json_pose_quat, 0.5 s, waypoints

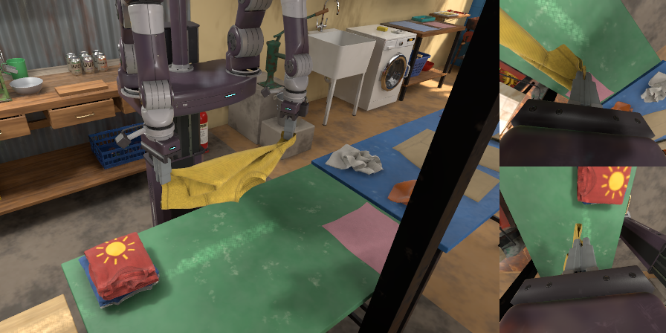R 362 -275 1177, 0 0 -100, -99 -17 0, 5. L 361 156 1180, 1 -1 -100, -50 87 -1, 3. Base. Camera 1072 -572 1709, -65 53 -55, 60 80 6
{"right": {"position": [0.362, -0.275, 1.177], "rotation": [0.002, 0.765, -0.644, -0.001], "gripper": 0.005}, "left": {"position": [0.361, 0.156, 1.180], "rotation": [0.003, -0.259, 0.966, -0.005], "gripper": 0.003}, "base": [0.000, 0.000, 0.000]}

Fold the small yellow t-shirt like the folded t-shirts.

{"right": {"position": [0.361, -0.276, 1.130], "rotation": [0.004, 0.765, -0.644, 0.000], "gripper": 0.002}, "left": {"position": [0.360, 0.157, 1.133], "rotation": [0.004, -0.261, 0.965, -0.003], "gripper": 0.000}}
